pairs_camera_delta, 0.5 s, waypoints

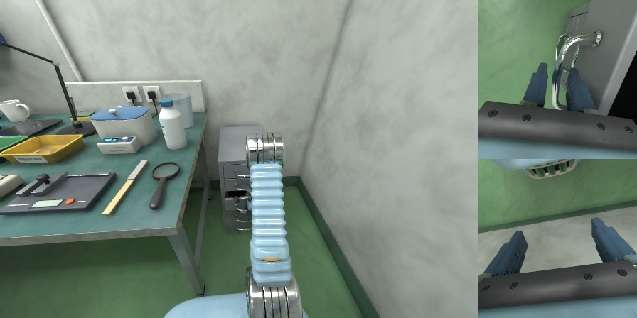R 338 203 95, 0 81 58, -7 -58 81, 94. L 48 277 856, -18 70 69, -7 -71 70, 30. Camera 1081, 0 -81 -58

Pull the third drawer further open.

R: position x=+0 y=+0 z=+0 rotation rx=+0.1 ry=+0.0 rz=+0.0 | L: position x=+0 y=+0 z=-1 grip=-22
